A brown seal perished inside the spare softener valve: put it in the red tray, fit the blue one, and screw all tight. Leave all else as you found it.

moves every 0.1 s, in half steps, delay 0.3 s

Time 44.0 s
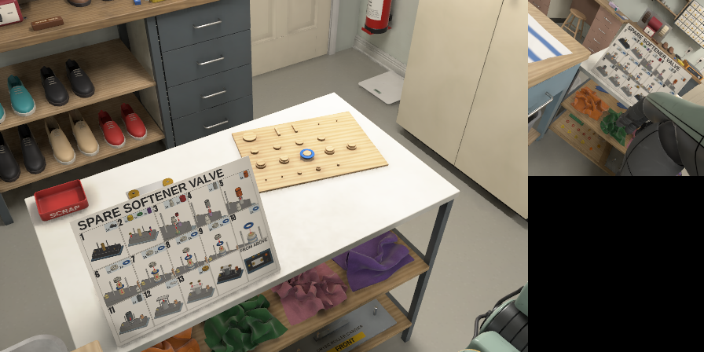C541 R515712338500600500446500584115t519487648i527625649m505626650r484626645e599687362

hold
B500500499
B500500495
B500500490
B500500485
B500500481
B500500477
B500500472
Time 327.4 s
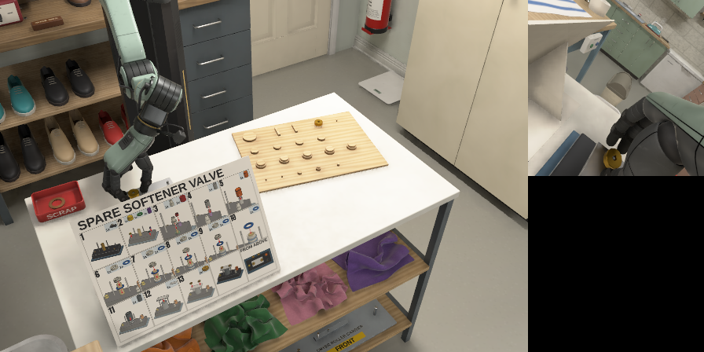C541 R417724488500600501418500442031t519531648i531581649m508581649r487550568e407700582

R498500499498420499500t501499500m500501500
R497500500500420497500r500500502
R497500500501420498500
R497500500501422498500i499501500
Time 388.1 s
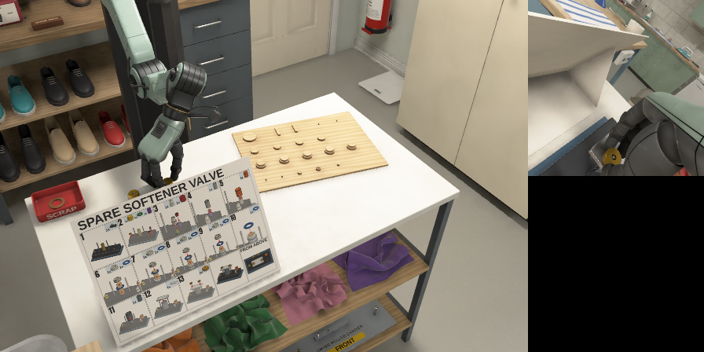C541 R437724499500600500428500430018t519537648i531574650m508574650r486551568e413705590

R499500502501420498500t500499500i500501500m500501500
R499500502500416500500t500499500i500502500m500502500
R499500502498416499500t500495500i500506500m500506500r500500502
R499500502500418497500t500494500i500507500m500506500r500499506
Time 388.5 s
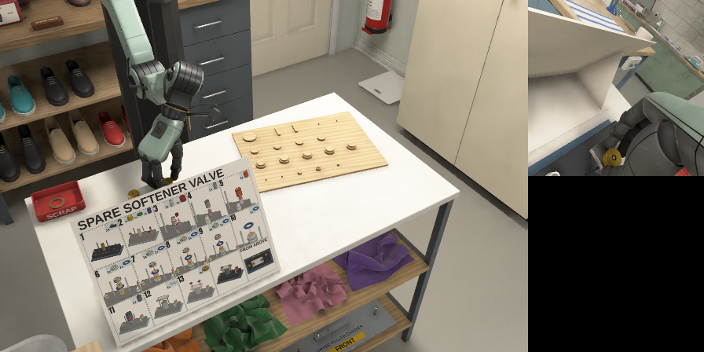C541 R437724499500600501446500416023t519535649i531576650m508576650r486550569e412706591

R498500499500420497500t500496500i500505500r500498507
R498500499500420497500r500499507
R497500500500420497500r500499505
R498500499500420497500i500499500m501500500r500500504
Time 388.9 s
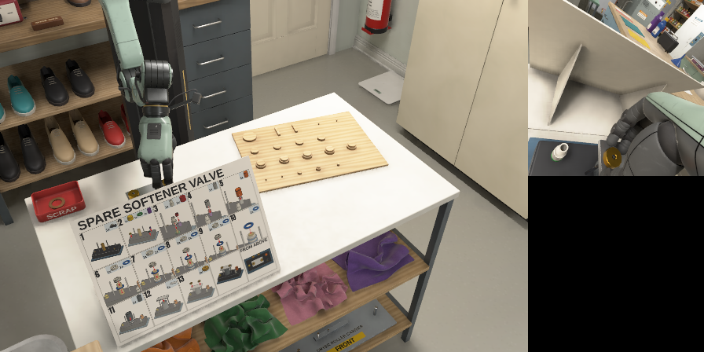C541 R437724499499600500506500400033t519530649i531582650m508582650r486549572e402712596

R500500500501420498500
R500498500501418498500
R498500499501416498500
R498500499501416498500
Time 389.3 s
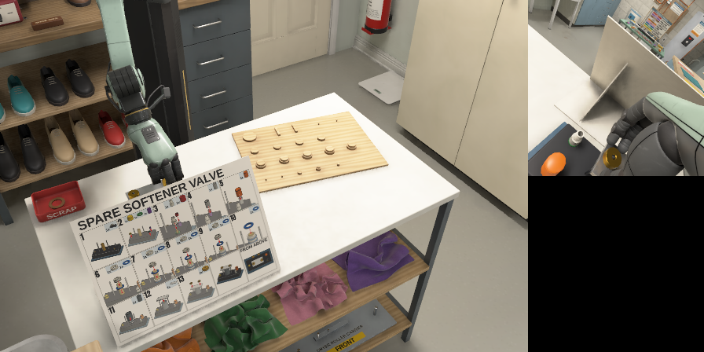C541 R437724499499600500563500422034t519529648i531583650m508583650r486548579e395711592

R498498499501418498500t500502500i500496500m500497500
R500498497501426498500t500506500i500494500m500494500
R501498498501442498500t500509500i500494500m500491500
R500498500501468498500t500509500i500494500m500495500
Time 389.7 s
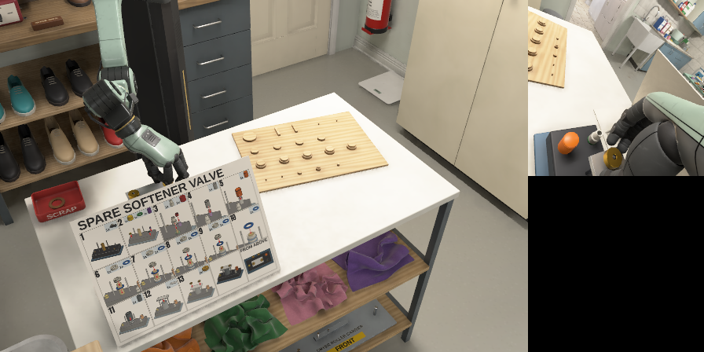C541 R436724499499600499597501475034t519529648i531582650m509582650r486548580e392704581

R500498500501488498500t500504500i500494500
Rt500503499i499496499m499498499
Rt501510496i499494497m499494497r500500497
R499500502500500500500t501512496i499494497m499493497r500500496
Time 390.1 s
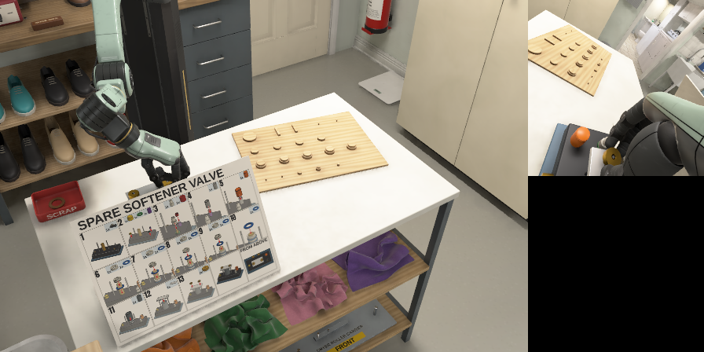C541 R436724499500600500599500511021t519536649i531576651m509576650r486548580e392695571

Rt501511497m500494498
R500498500t501511497i499493498m500493498r500500497
R500498500500512500500r500500497
R500498500500544500500r500500497
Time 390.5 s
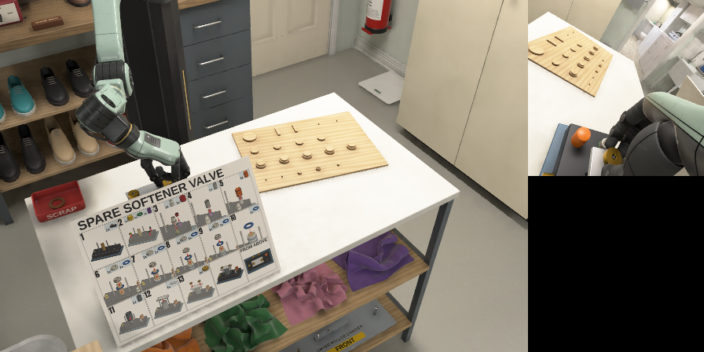C541 R436724499500600500599500512019t519537648i531575650m508575650r486549576e392694571

R499498502500572500500m500494498r500501497
R500498503500582500500t501512497r500501497
R500498503500584500500t501515496i498492498m500492497r500501497
R500498503500584500500t502517495m500491496r500501497
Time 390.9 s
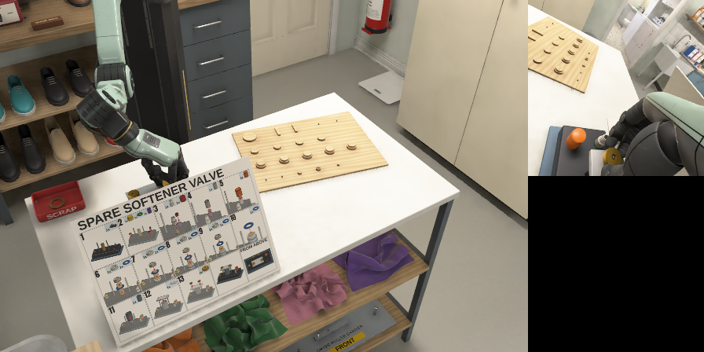C541 R436724499500600500599500489019t519536648i531575650m508575650r486549573e392698574

R502500501499582502500i498491497r500501497
R502500501499582502500r500501498
R502498501499582502500r500502499
R502498501500580503500
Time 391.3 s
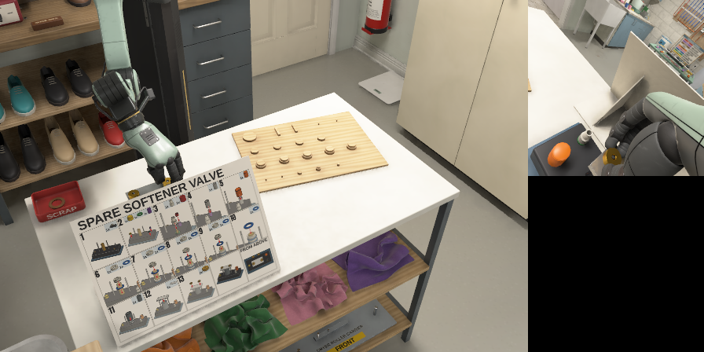C541 R436724499501600501573500431019t519537648i531575650m508575650r486550569e392709587

R502500501500580503500
R502498501499582502500
R502498501499582502500
R502498501500582503500
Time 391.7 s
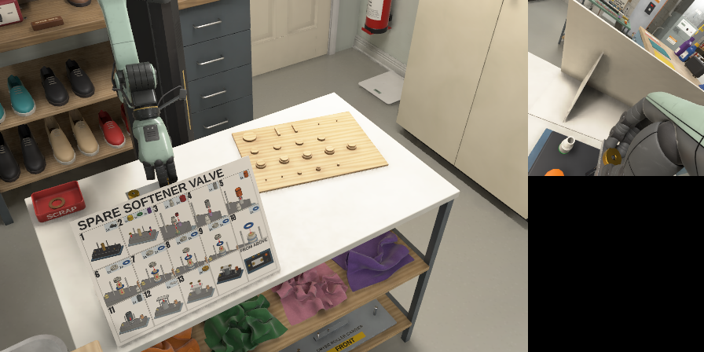C541 R437724499501600501518500402019t519537648i531574650m508574650r486552568e398713595

R502498501500582503500
R503500500502584501500
R503498500502570501500t501509498i499495499m500495498
R502498501502540504500t500501500i500499500m500499500
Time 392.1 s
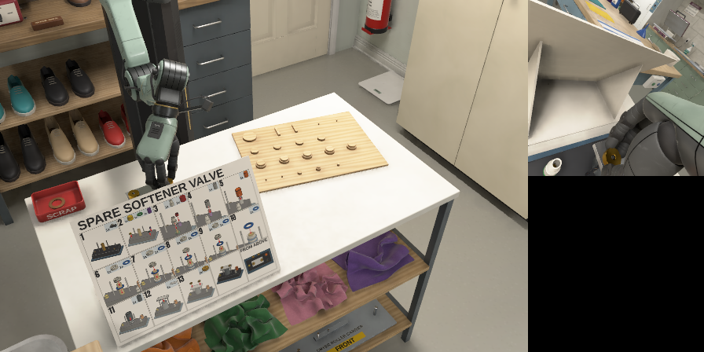C541 R437724499501600500457500410019t519537648i531574650m508574650r486552568e407710595

R500498500503498502500t500499500i500501500m500501500
R500498500502452501500
R499500502500424500500t500499500i500501500m500501500
R499500502500416500500i500502500m500501500
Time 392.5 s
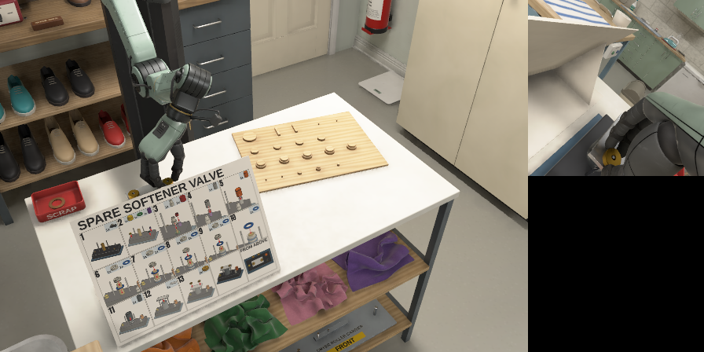C541 R437724499500600500424500435021t519536648i531575650m508575650r486552568e415703589

R499500502500416500500t500496500i500505500m500505500
R499502502501418498500t500494500i500506500m500507500r500498505
R499502502501420498500t501496500r500497508
R498500499500420497500m500503500r500497508
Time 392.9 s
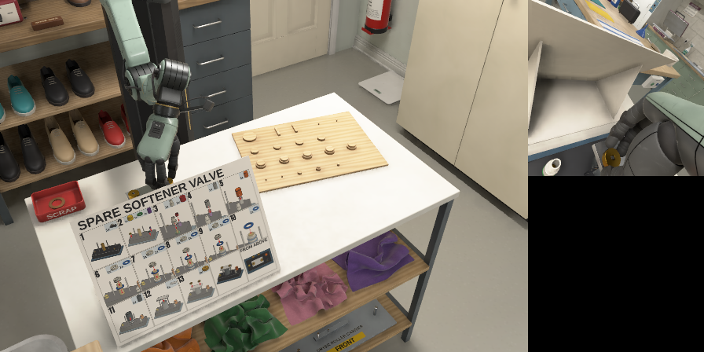C541 R437724499500600500471500404024t519534649i531577650m508577650r486552568e408709594

R498502499500420497500r500499506
R497502500501420498500r500499504
R498500499501420498500r500500503
R498500499501418498500
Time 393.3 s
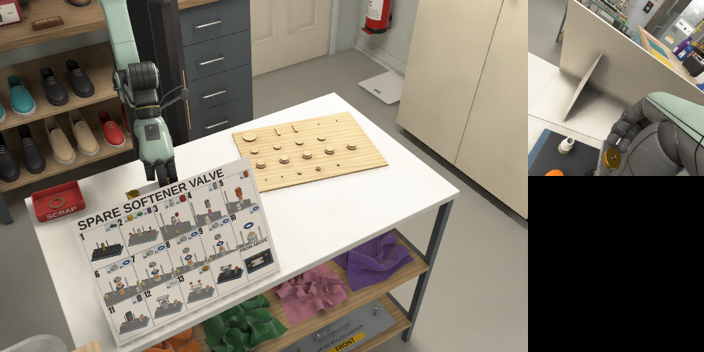C541 R437724499500600500532500405035t520529649i531583650m508583650r486549576e399713595

R498500499501418498500
R498500499501416498500
R498500499503416500500t500501500i500498500m500498500
R498500499503422500500t500505500i500494500m500494500
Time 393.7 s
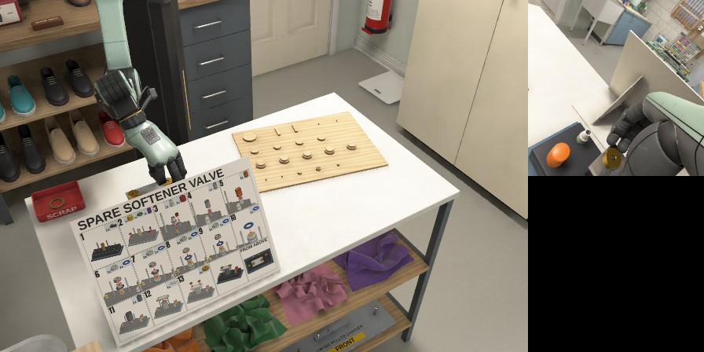C541 R436724499499600499581500442034t520529649i531583650m508583650r486549579e393709588

R498498499501436498500t500508500i500491500m500491500
R500498500501460498500t500510500i500494500m500495500
Rt500504500m500494500
R500500503502528501500t500502499i499497499m500498499
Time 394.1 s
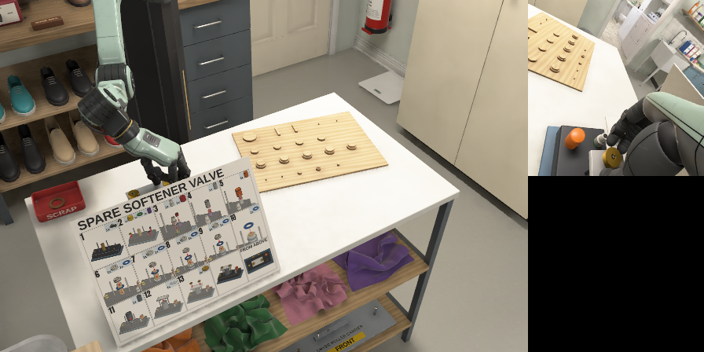C541 R436724499500600499600500498028t520532649i531579650m508580650r486549579e392699575

R500500503502566501500t500508497i499493498m499495498r500500498
R500500503500582500500t502515495i498491497m499493496r500500496
R499500502498584499500t502516495i499491497m499492496
R499500502498584499500t503517496i499491498m500491497r500500497
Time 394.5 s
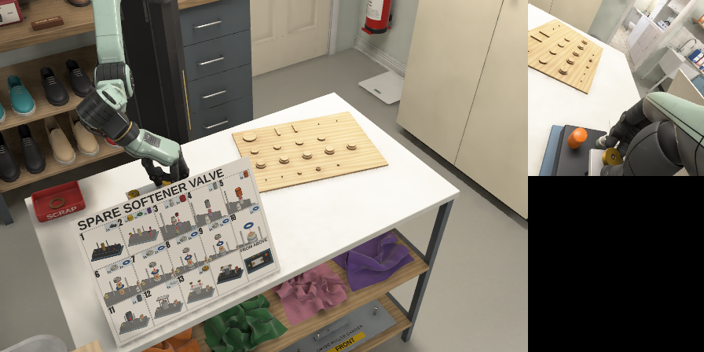C541 R436724499499600500600501494022t519535649i531576650m508575650r486549579e392696573

R502498501500584500500m500492497r500500497
R502498501499582502500i498491497r500500497
R502500501499580502500t503516495i498491497r500501497
R502500501499580502500r500501497
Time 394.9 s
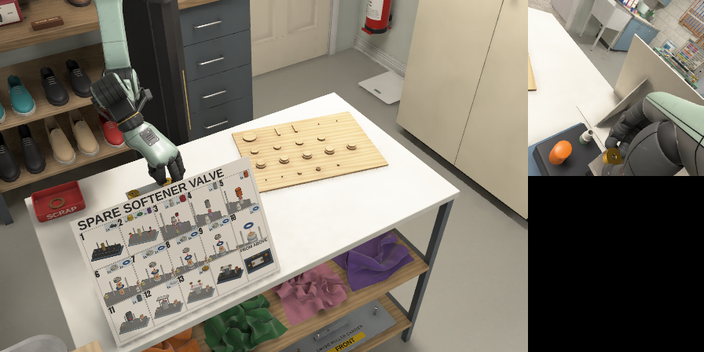C541 R436724499501600501576500435018t519537648i531574650m508575650r486549575e392708586

R502500501499582502500
R502500501500582503500r500501497
R500500500500582503500
R501500498500582503500
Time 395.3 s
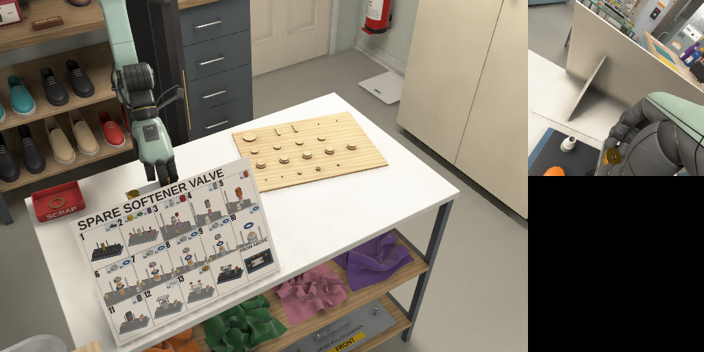C541 R437724499501600500523500403018t519537648i531574650m508575650r486550571e397713595

R503498500500582503500r500501498
R503500500500584503500
R501498498502578501500t502511497i499494498m500494498r500501499
R500498500502550501500t501503499i500498499m500498499r500500501
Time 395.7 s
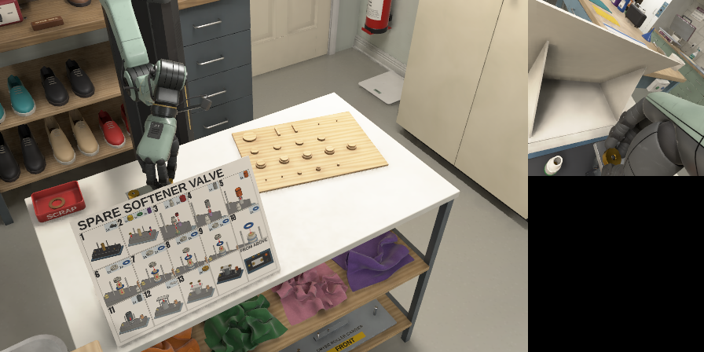C541 R437724499501600500461500408018t519537648i531574650m508574649r486551569e406710595

R500498500500512503500t501500500i500501500m500501500r500499501
R500498500502466501500t500499500r500499501
R500500500502430501500i500501500m500501500
R499500502500416500500t500499500i500501500m500501500
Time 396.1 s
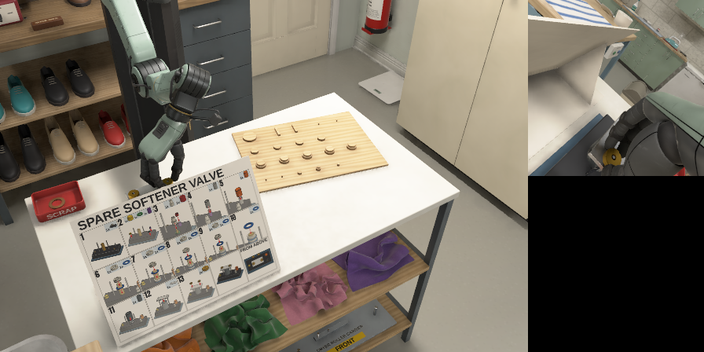C541 R437724499500600500424500435020t518536648i531575650m508575650r486552568e415703589

R499500502500416500500t500497500i500504500m500504500
R499500502501418498500t500494500i499508500m500507500r500499504
R499500502500418497500t500495500i499506500m500506500r500499506
R497500500500420497500t500498500m500503500r500498508
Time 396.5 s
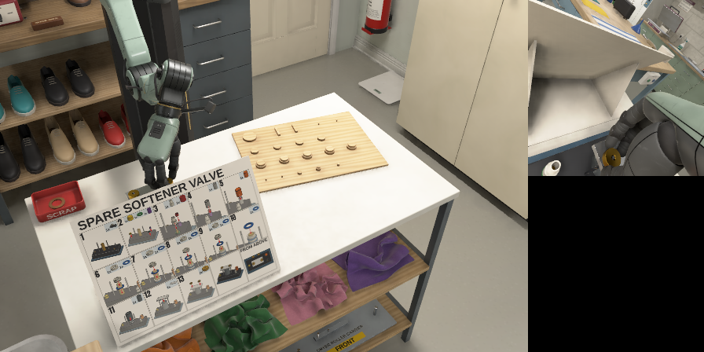C541 R437724499499600500466500406023t519534648i531577650m508577650r486551568e408709594

R497502500501422498500r500499506
R498502499501422498500r500499505
R500500497501420498500
R498500499501418498500
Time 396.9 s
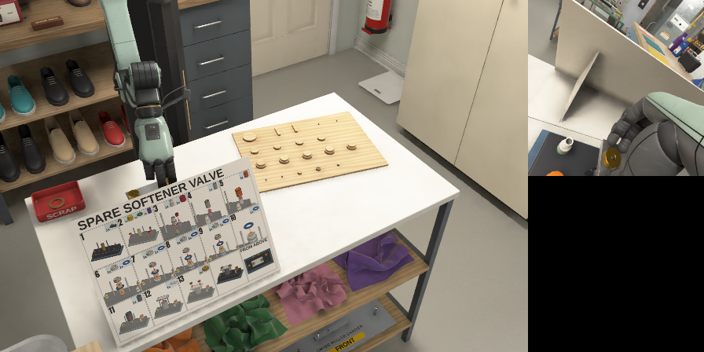C541 R437724500499600500527500404034t519529648i530583650m508583650r486549575e399713595

R498500499501418498500r500500501
R498500499502416497500
R498500499502414497500i500499500
R498500499501420498500t501503500i500496500m500496500
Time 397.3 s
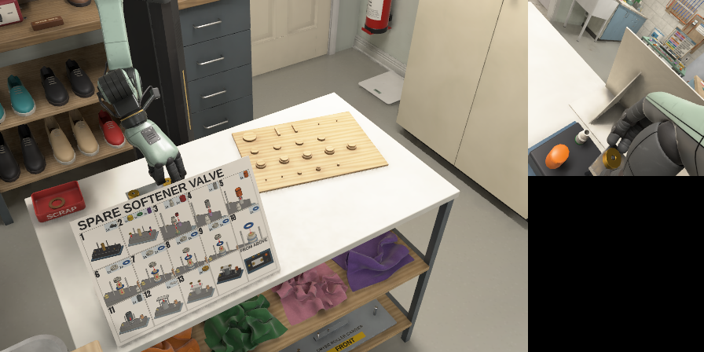C541 R436724499499600500578501438034t519530648i530583650m508583650r486548579e393709589

R498498499501430498500t501507500i500492500m500492500
R500498500501452498500t500510500i500490500m500490500
R500498503503478500500t500504499i500497499m500498499
R499500502502516501500t501510497i499495498m500497498r500500497
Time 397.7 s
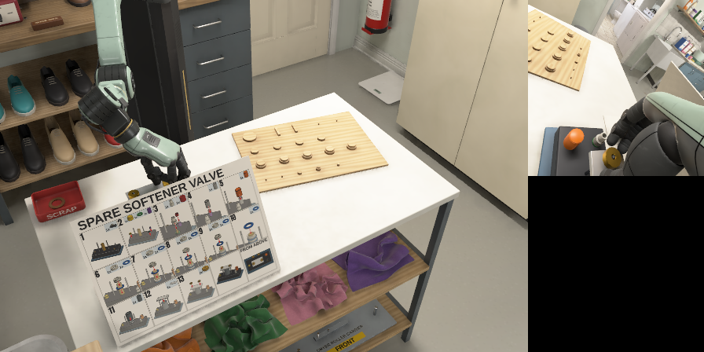C541 R436724499500600499600500495031t519531648i530581650m508581650r486548580e391700576

R499500502500556500500t502516495i499493497m500495497r500500496
R500498503500578500500i499493498
R502498501500584500500t502515496i499492498m500493498r500500497
R502500501500584500500m500492497r500500497
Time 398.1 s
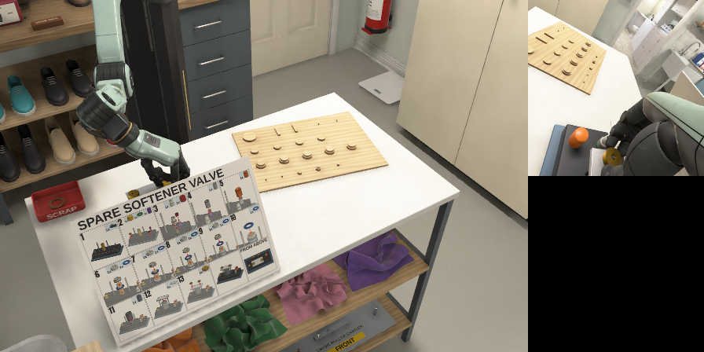C541 R436724499500600500600500498021t519537648i531576650m508576649r486548578e392696572

R502498501499584502500i499492498r500500497
R502498501499582502500r500501497
R502500501499582502500t502515496r500501497
R502500501499582502500
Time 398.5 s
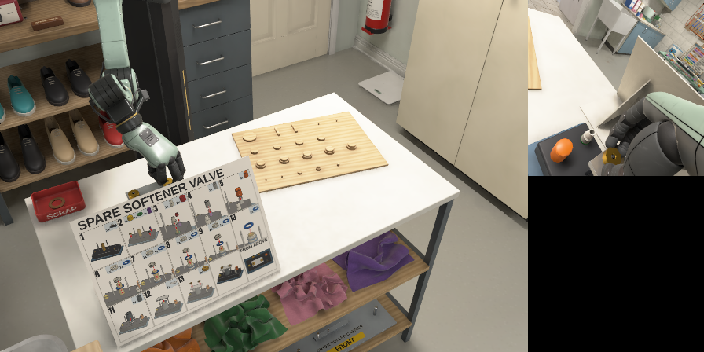C541 R436724499500600501579500439019t519537648i531576650m508576649r486548574e392707585

R502498501499582502500t503515496r500501497
R503500500499582502500
R503500500499582502500
R503498500500582503500m499494498r500502498
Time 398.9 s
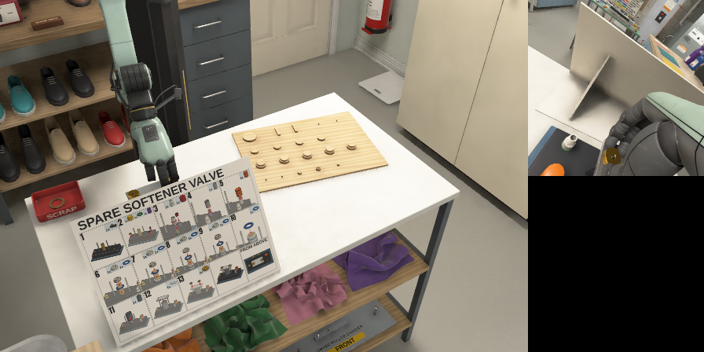C541 R436724499501600501527500404019t519537648i531576650m508575649r486549571e397712594

R503500500500582503500
R502500497500582503500
R501498498500582503500t502513496i498493498m500495498
R501498498500560503500t501506498i499497499m500498499
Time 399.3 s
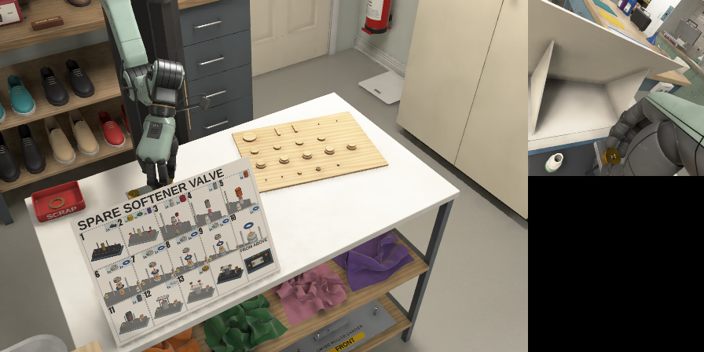C541 R437724500501600500465501406019t520537648i531575650m508575649r486551568e405711595

R501498498502528501500t500499500i500501500m500501500
R500498500502510501500
Ri500501500m500501500
Rt501500500i500501500m500501500
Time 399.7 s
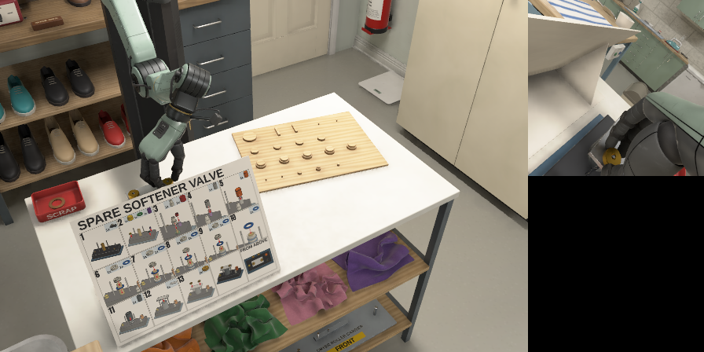C541 R437724499500600500424500435020t519536648i531576650m507575649r486552567e415703589

Rt501498500i500502500m500502500
Rt501495500i500506500m500506500r500499503
Rt500494500i500505500m501506500r500499506
R500500500500480500500t500496500m501504500r500499506
R500500500500444500500r500499506
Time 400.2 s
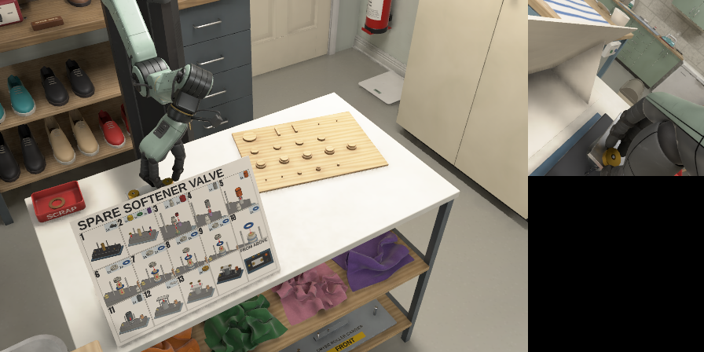C541 R437724499500600500423500437024t519535648i531578650m507577649r486552567e416702588

R497500500500422500500r500499506
R496500502500416497500r500498505
R497500500500416497500r500498504
R500500500498418499500
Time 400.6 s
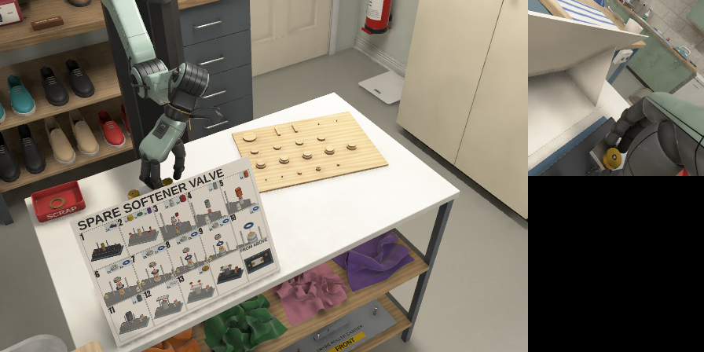C541 R437724499499600500437500422034t520529648i531583650m508583649r486551574e413705591

R500500500498420499500
R499500502501420498500
R497500500501422498500
R498500499500422497500
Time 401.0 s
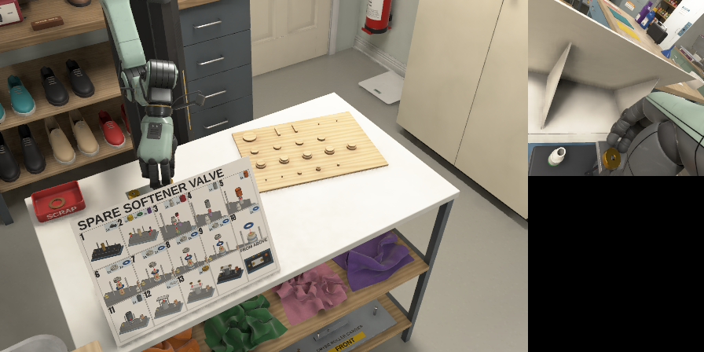C541 R437724499499600500496500400034t520529648i531583650m508583649r486548579e403712596

R498500499500420497500
R498500499501418498500
R498500499501416498500
R498498499501416498500
